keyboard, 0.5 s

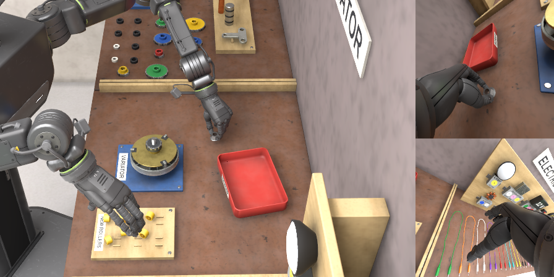R -155 893 713, 0 100 0, 92 0 -39, 81, tips 13 -10 103, 18 89 104, 3 90 105, -11 90 102, -24 88 86. L 37 1206 1250, 0 100 0, -68 0 73, 7, tips 12 -26 104, 13 -52 105, 6 -38 53, -9 -36 47, -19 -35 42. Base. Camera 1235, 1 70 71, 100 -1 0

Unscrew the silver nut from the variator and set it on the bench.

L> f5 s1 x7
